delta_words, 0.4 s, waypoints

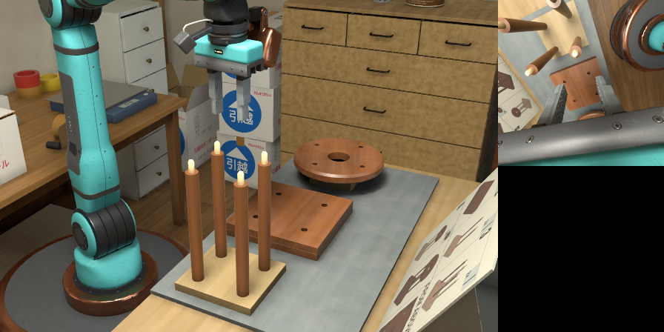R -36 357 935, 1 100 1, -80 0 60, 44. Camera 659, 0 45 90, 100 1 0

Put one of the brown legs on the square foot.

R left 26 down 4 near 35 ccw 20
